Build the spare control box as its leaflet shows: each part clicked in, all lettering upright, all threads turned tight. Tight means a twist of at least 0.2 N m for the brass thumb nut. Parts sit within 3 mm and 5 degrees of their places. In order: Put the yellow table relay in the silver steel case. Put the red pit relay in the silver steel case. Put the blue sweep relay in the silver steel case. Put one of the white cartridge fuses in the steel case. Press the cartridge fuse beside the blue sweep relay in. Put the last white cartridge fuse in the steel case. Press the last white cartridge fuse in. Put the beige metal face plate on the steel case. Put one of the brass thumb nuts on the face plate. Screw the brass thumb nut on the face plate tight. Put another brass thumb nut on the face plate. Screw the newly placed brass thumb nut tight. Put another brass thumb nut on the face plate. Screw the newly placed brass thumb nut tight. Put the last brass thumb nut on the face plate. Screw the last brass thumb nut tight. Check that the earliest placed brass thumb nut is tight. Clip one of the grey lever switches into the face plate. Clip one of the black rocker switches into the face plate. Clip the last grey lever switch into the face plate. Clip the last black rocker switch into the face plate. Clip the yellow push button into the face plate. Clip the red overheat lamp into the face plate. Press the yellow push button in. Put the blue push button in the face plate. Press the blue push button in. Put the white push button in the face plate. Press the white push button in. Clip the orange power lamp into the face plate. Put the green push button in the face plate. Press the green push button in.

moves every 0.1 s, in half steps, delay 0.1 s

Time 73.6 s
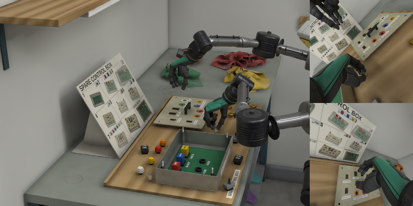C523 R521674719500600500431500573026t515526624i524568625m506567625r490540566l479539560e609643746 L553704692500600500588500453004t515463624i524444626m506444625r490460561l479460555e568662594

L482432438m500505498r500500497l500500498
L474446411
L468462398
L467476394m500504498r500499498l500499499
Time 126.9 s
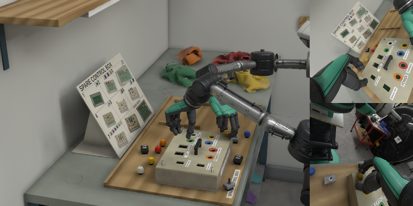C523 R560697662500600500553500415035t516522625i523571625m506571626r490540566l479539560e604659737 L518674614500600501568500427031t515476624i523431626m507431625r490460566l478461559e598652551

Rt499503500i500497500m500497500
Rt499506500i500495500m500495500
R500500500m500495500
R500500500t500505500i500495500m500494500
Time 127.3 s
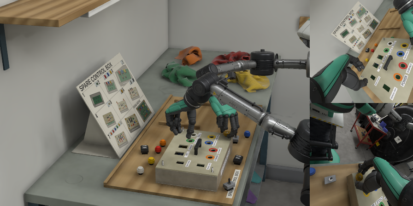C523 R560697662500600500553500415027t515526625i523567625m506567626r490540566l479539560e604659737 L518674614500600501568500427031t515476624i523431626m507431625r490460566l478461559e598652551

Rt501504499i500498500m500498499
Rt502517495i499492498m500492497r500501498l500501498
Rt503526491i499487496m500488495r500500497l501500497
Rt502525490r500500497l501500497
R502498500500504500500t502524491i498487496r500500497l501500497
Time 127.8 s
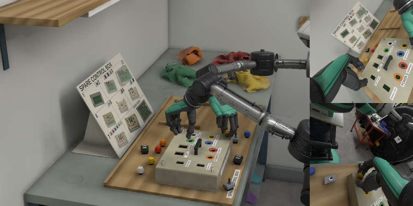C523 R560697662500600500553500415017t515531624i524564625m506562624r490540564l479539558e604659737 L518674615500600501568500427031t515476624i523431626m507431625r490460566l478461559e598652551

R502498500500524500500t502521492i498488496m499491496r500500497e507494525
R502498500500548500500t502519494i498489497m499492497r500500497l500500498
R502500500500574500500t503517495i499492498m499493498r500500497l500500498
R502500500500590502500t503514496i499493498m500495498l500500498e530480571
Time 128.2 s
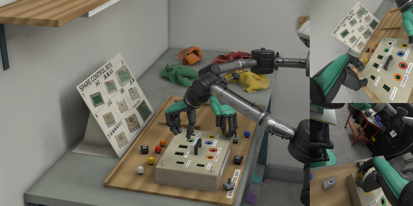C523 R560697662500600500536500407017t514531624i524563625m506562624r490540560l479539555e606658742 L518674615500600501568500427031t515476624i523431626m507431625r490460566l478461559e598652551

R502498502500596502500t503512496i499494498m500496498r500501498l500501498
R502498502498596500500t503510498i499496499m500497499r500501498l500501498
R502498500498594500500t503508498m500497499e522442528
R502498500500592500500t503511497i499494498m500496498r499501499l500501499
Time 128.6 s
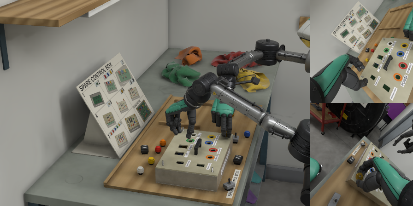C523 R560697662500600501468501405018t514530624i524563625m506562625r490541558l479540552e612652755 L518674614500600501568500427031t515476624i523431626m507431625r490460566l478461559e598652551

R504500499500592500500t503510497l500501499e503462495
R502500498500594500500r500501499
R502498498500598502500t504511497m500494498r500502499
R502498498502600502500t505515496i498492498m500493498
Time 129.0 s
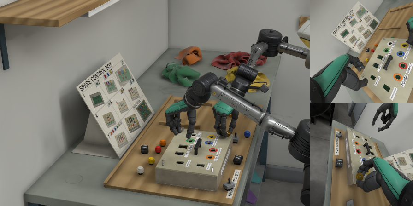C523 R561697662501600500415500447018t514531624i524564625m506563624r490542556l478541551e613643754 L518674615500600501568500427031t515476624i523431626m507431625r490460566l478461559e598652551

R499498496502600502500t505517495i498491497m499492497
R499496496502598502500t505516495e471482414
R499496496502598500500t505515495m500493497
R499496496502600500500t505515496i499492498m500494498
